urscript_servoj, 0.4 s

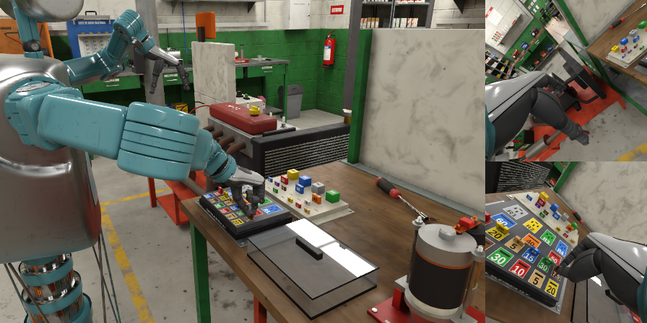R joints 106 71 -121 132 -150 61 -93, 462 -292 56, 10 -1 -100, 99 -8 10, 0, tips 15 41 123, 17 54 126, 6 45 63. L joints 98 47 -56 128 73 -109 71, 442 187 288, 0 0 -100, -100 0 0, 96, tips 15 12 123, 21 -106 124, 4 -106 125. Torso joints 287. Base. Camera 72 -958 480, 45 82 -36, 87 -49 -2
servoj([1.8538, 1.2320, -2.1166, 2.2988, -2.6170, 1.0593, -1.6231]) # right
rq_move(255) # right
set_thumb([0.015, 0.041, 0.123]) # right
set_index([0.017, 0.054, 0.126]) # right
set_middle([0.006, 0.045, 0.063]) # right
servoj([1.7045, 0.8162, -0.9744, 2.2297, 1.2696, -1.8943, 1.2324]) # left
rq_move(0) # left
set_thumb([0.015, 0.012, 0.123]) # left
set_index([0.021, -0.106, 0.124]) # left
set_middle([0.004, -0.106, 0.125]) # left
set_torso([0.287])
set_base([0.000, 0.000, 0.0000])

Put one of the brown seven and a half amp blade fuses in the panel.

servoj([1.8284, 1.2277, -2.1281, 2.2857, -2.6383, 1.0468, -1.6112]) # right
set_thumb([0.021, 0.072, 0.107]) # right
set_index([0.024, 0.018, 0.105]) # right
servoj([1.7069, 0.8114, -0.9760, 2.2247, 1.2687, -1.8961, 1.2316]) # left
set_base([0.000, 0.000, -0.0002])
